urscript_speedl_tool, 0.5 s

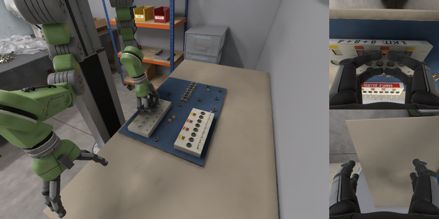R -249 425 186, 16 98 -8, 45 0 90, 126, tips 18 -74 147, 18 74 147, -18 74 147, -18 -74 147. L -78 478 556, 24 96 -12, 44 0 90, 10, tips 18 13 131, 18 -12 131, -18 -8 129, -18 8 129. Base. Camera 516, -2 66 75, 100 3 0

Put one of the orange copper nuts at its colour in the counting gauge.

speedl(in_tool([0.000, 0.000, 0.000, 0.00, 0.00, 0.00]), a=5) # right
rq_move(0) # right
set_thumb([0.000, 0.000, 0.000]) # right
set_index([0.000, 0.000, 0.000]) # right
set_middle([0.000, 0.000, 0.000]) # right
set_ring([0.000, 0.000, 0.000]) # right
speedl(in_tool([0.000, 0.001, 0.001, 0.00, 0.00, 0.00]), a=5) # left
rq_move(223) # left
set_thumb([0.000, 0.013, 0.005]) # left
set_index([0.000, -0.016, 0.005]) # left
set_middle([0.000, -0.009, 0.000]) # left
set_ring([0.000, 0.007, 0.000]) # left
set_base([0.000, 0.000, 0.000])
